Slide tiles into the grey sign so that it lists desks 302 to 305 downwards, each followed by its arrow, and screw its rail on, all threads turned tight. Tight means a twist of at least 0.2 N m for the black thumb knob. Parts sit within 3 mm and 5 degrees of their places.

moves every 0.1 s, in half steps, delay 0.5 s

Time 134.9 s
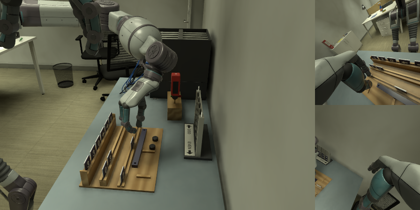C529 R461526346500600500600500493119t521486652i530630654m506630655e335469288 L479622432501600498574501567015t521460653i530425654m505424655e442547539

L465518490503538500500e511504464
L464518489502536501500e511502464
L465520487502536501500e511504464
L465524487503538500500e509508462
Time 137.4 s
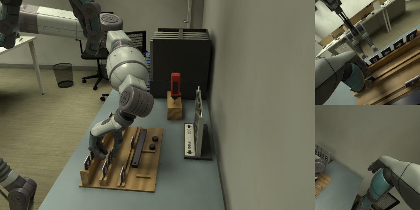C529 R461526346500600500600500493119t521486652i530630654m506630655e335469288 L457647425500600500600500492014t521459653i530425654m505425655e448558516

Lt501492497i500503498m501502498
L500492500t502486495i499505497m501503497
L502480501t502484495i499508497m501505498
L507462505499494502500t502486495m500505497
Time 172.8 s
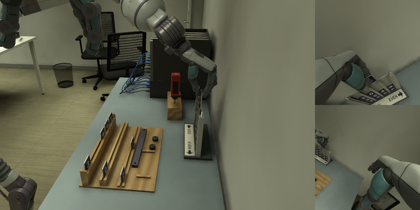C529 R461526346500600500600500493119t521486652i530630654m506630655e335469288 L542605463505600500400505508000t521453653i530433655m506432654e438512544

L500504500502494501500
L499508502502492501500
L500512500500494500500
L500514500
L500514500
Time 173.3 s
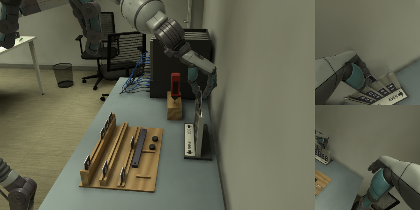C529 R461526346500600500600500493119t521486652i530630654m506630655e335469288 L542605462505600500400505508000t521453653i530433655m506432654e438512543

L500516500
L500516500
L500516500e502500494
L500512500e502498494
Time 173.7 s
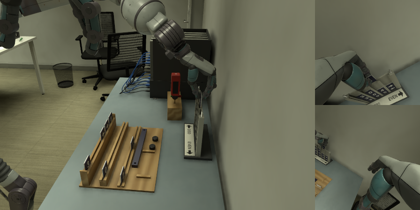C529 R461526346500600500600500493119t521486652i530630654m506630655e335469288 L542607463504600500400504504000t521453653i530433655m506432654e438513543

L500508500e501502498
hold
L500502500
hold
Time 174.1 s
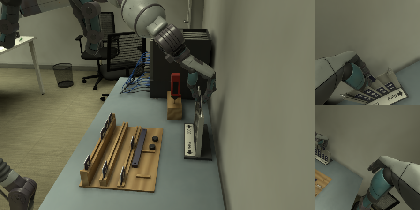C529 R461526346500600500600500493119t521486652i530630654m506630655e335469288 L542610462504600500400504504000t521453653i530434655m506432654e439515542

hold
Lt502490497i499507497m500503499
Lt501497499i500502499m500501499
Lt500501500i500499500m500499500
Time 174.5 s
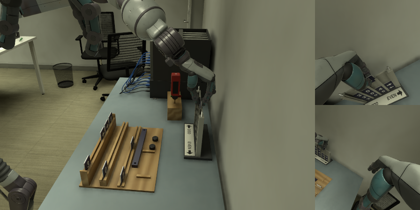C529 R461526346500600500600500493119t521486652i530630654m506630655e334469288 L542612463505600500400505504000t521453653i530433655m506432654e439515542

hold
Lt500501500m500499500
Li500499500m500499500
Lt500503500i500497500m500497500
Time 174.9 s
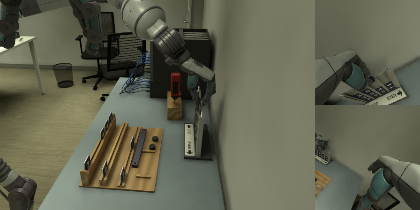C529 R461526346500600500600500493119t521486652i530630654m506630655e335469288 L542612463505600500400505504000t521453653i530433655m506432655e439515542

Lt500506500i500492500m500495500
Lt500505500i500494500
Lt500502500m500497500
hold
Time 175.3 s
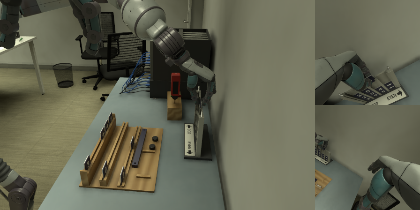C529 R461526346500600500600500493119t521486652i530630654m506630655e335469288 L542612462505600500400505504004t521455653i530432655m506430655e439515542

Lt500499500
L500498500
L500490500
L497480500500502500500
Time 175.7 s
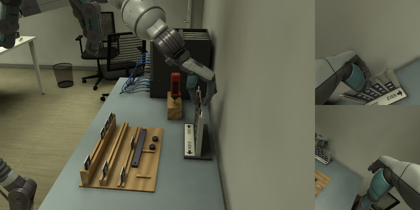C529 R461526346500600500600500493119t521486652i530630654m506630655e335469288 L542612462505600500400505504014t521460653i530426655m506426655e439515542

L493470500500508500500
L483464500502516501500
L472470498502526501500
L465484497500534500500e477486536
L461496500500536500500
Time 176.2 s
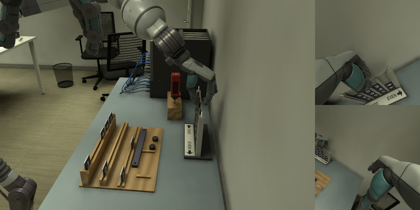C529 R461526346500600500600500493119t521486652i530630654m506630655e335469288 L542611462505600500400505504015t521459653i530425655m506425655e439514542

L460496498500538500500
L457502499500538503500
L460500498500538503500
L458500497500540500500e481502531
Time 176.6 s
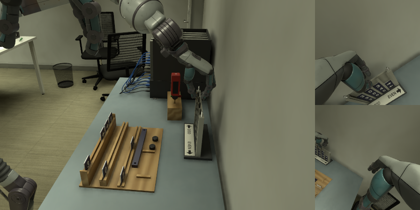C529 R461526346500600500600500493119t521486652i530630654m506630655e335469288 L538605462504600500402504518015t521459653i530425655m506425655e435511548

L460502498500540500500
L460500498500538503500
L458502497500538503500
L458506497500540503500
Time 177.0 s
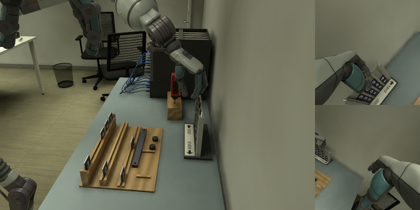C529 R461526346500600500600500493119t521486652i530630654m506630655e335468288 L530604462505600500409504542015t521459653i530425655m506425655e432511554

L458508500500540503500
L460508498499538502500
L460508498499538502500
L458510497502540501500e495534514
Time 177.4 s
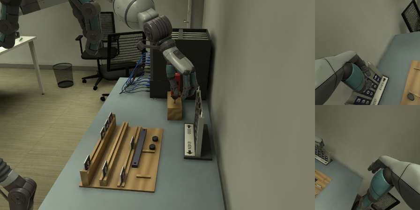C529 R461526346500600500600500493119t521486652i530630654m506630655e335468288 L520604461504600499427504568015t521459653i530425655m506425655e427514561

L458514497502540501500e495528511
L458514497500538503500
L460512498500538503500
L458520497500540503500
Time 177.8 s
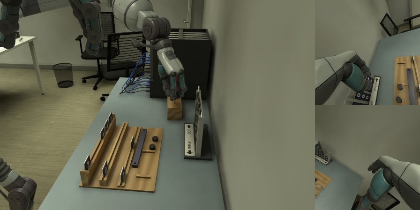C529 R461526346500600500600500493119t521486652i530630654m506630655e335468288 L512605461504600499447503585015t521459653i530425655m506425655e425520566

L458518497502540501500
L460514498502538501500e505518496
L460514498502538501500e507514493
L458516497502538504500
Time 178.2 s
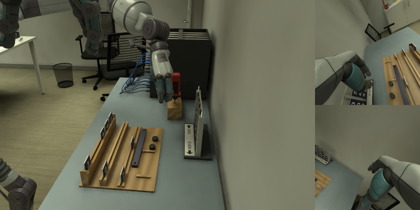C529 R461525346500600500600500494119t521486652i530630654m506630655e334468288 L503607460504600498473503596015t521459653i530425655m506425655e424527568

L459514496502538504500
L459514496502540501500
L459516496502540501500e508510489
L458516497502538501500e509506487
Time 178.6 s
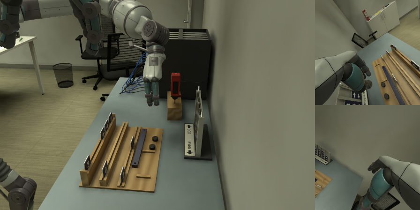C529 R461526346500600500600500493119t521486652i530630654m506630655e335469288 L493611460504600498506502600015t521459653i530425655m506425655e424534569

L461512497502538501500e510506485
L460516498503538502500e513510485
L461514497503538502500e514508483
L459514496502538501500e513508482
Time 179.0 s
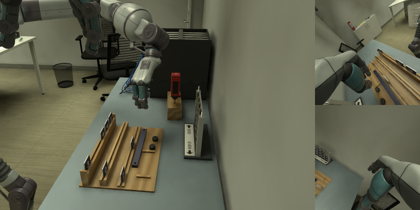C529 R461526346500600500600500493119t521486652i530630654m506630655e335469288 L484614459502600498534501594015t521459653i530425655m506425655e426538567

L459512496502538501500e513504482
L458516497502538501500e514506480
L458516497502538501500e514508480
L461510497502538501500e512502479
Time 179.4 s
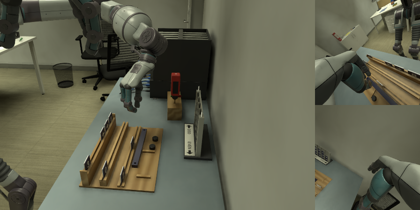C529 R461526346500600500600500493119t521486652i530630654m506630655e335469288 L476616458502600498556501583015t521459653i530425655m506425655e428539565

L460514498502540501500e513504478
L459514496502540501500e515504479
L459516496502538501500e516506477
L460514498503538500500e513504478
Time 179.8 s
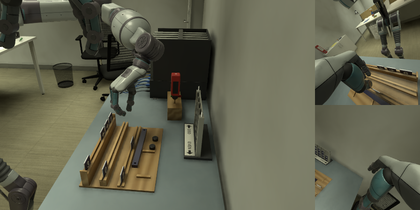C529 R461526346500600500600500493119t521486652i530630654m506630655e334469288 L466620458501600498580500560015t521459653i530425655m506425655e431541560

L461512497503538500500e513502478
L459520496502538501500e516506474
L461526497502536501500e514510476
L468528497502530501500e512510476
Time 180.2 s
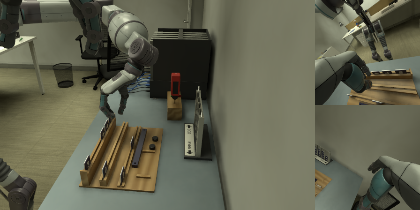C529 R461526346500600500600500493119t521486652i530630654m506630655e335469288 L457623457500600498594500535015t521459653i530425655m506425655e434542556

L472534498502524501500
L486532500502514501500
L494524501
L500514500
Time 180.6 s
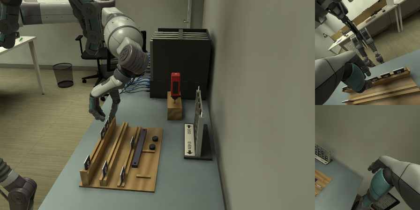C529 R461526346500600500600500493119t521486652i530630654m506630655e335469288 L450626457500600499599500510015t521459653i530425655m506425655e436542553

L500506500
hold
hold
L500506500
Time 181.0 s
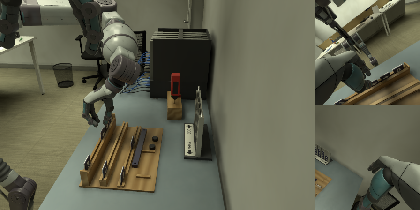C529 R461526346500600500600500493119t521486652i530630654m506630655e335469288 L444633456500600500600500492015t521459653i530425655m506425655e438546548

L500514500
L501526498
L501532498e503512492
L500530500
L500522500t500499500i500503500m500502500
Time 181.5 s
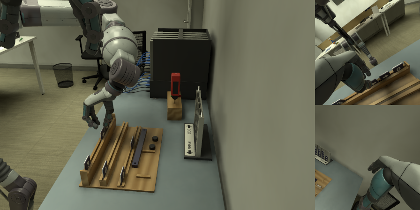C529 R461526346500600500600500493119t521486652i530630654m506630655e335469288 L444635456500600500600500492015t521459653i530425655m506425655e438547548

L500514500t500495500i500506500m500505500
L500506500i500506500m500505500
Lt500496500i500507499m500505500
Lt500496500i500506499m500505500
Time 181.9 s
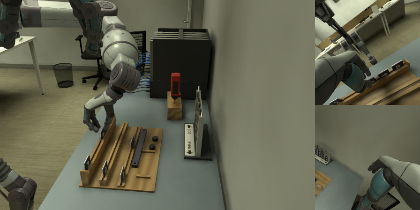C529 R461526346500600500600500493119t521486652i530630654m506630655e335469288 L444640456499600500600501492015t521459653i530425655m506425655e438549547

Lt500498500m500505500
L500500500t500497499i500502499m500501499
L500498500t501491497i499505498m500501498
L500492500t502486495i499508497m500502498
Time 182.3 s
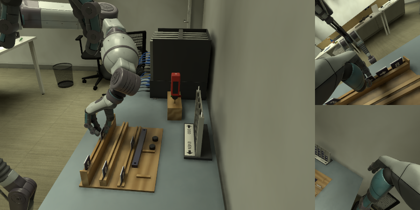C529 R461526346500600500600500493119t521486652i530630654m506630655e335469288 L444643456499600500600501492006t521455653i530430655m506429655e438551547

L500480500t502486495
L507464500500494500500i500510496m501505498
L516454499500486500500e496474512
L526456498500476500500t501488496e494474515
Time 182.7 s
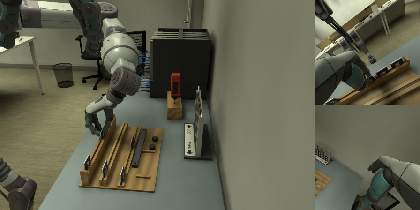C529 R461526346500600500600500493119t521486652i530630654m506630655e335469288 L444643456500600500600500492003t521455653i530433655m506432655e438551547

L534464497498468499500e492482519
L538472498497464500500e489490522
L542476500499462502500
L542476500500462500500
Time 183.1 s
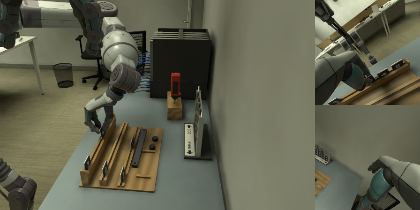C529 R461526346500600500600500493119t521486652i530630654m506630655e335469288 L445637456500600500600500495000t521453653i530433655m506432654e438547549

L541478497498462499500
L541480497498462499500e489492519
L540480499498462499500e489490519
L538480498498462499500e487490518
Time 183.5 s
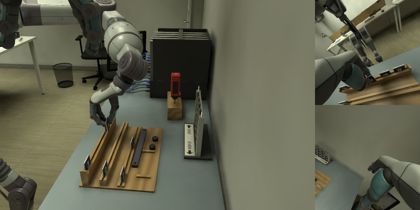C529 R461526346500600500600500493119t521486652i530630654m506630655e335469288 L451630455500600500599500516000t521453653i530434654m506432654e436545552

L540480499497462500500e487492518
L541480497497462500500
L538482498498462499500
L541478497498462499500
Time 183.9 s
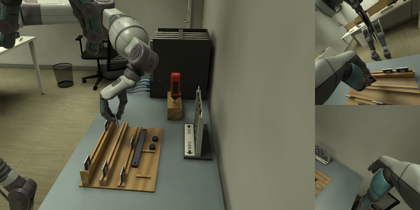C529 R461526346500600500600500493119t521486652i530630654m506630655e335469288 L461625455500600500589500546000t521453653i530434654m506432654e434543556

L540478499498462499500e490486515
L540480499498464499500e491484513
L540478499498464499500e491484513
L538480498498462499500e491488513
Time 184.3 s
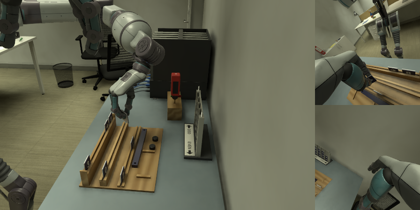C529 R461526346500600500600500493119t521486652i530630654m506630655e335469288 L470621454500600499572501569000t521453653i530434654m506432654e431541559

L541480497498462499500e491486513
L541480497498462499500e492484511
L540478499498462499500e493482510
L540476499498462499500e493480510
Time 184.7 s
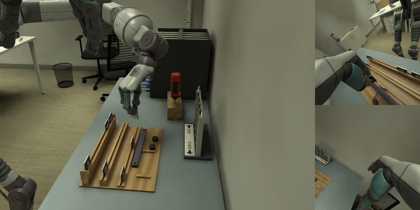C529 R461526346500600500600500493119t521486652i530630654m506630655e334468288 L478617454500600498553501585000t521453653i530434654m506432654e430539561

L538480498498462499500e497480505
L539480496500462497500e494474505
L541478497500462497500e496472502
L539478496498464499500e498470499
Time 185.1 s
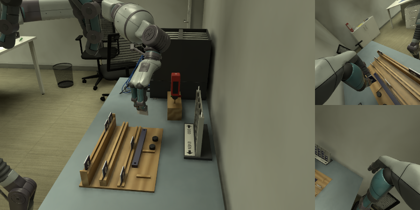C529 R461526346500600500600500493119t521486652i530630654m506630655e335469288 L488612453501600498524502597000t521453653i530434654m506432654e428535564

L538482498498464499500e500470497
L541478497500462497500e498462496
L538482498498462499500e501462491
L539484496498462499500
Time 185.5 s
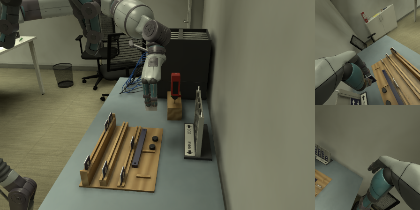C529 R461525346500600500600500493119t521486652i530630654m506630655e334468288 L496607453502600498495502600000t521453653i530434654m506432654e427530564

L541488497498462499500
L541486497500462497500
L538492498501462498500e507450473
L539492496501462498500e511452466
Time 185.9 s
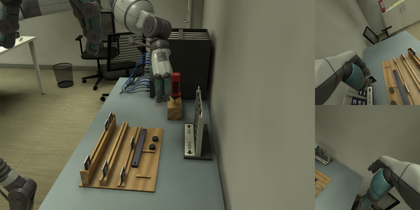C529 R461526346500600500600500493119t521486652i530630654m506630655e335468288 L505603452502600498468503595000t521453653i530434654m506432654e428522563

L541494494500462497500e513458465
Re500502500 L538502498500462500500e514466463
L544490497500462497500e511478471
L541498497501462498500e516504474
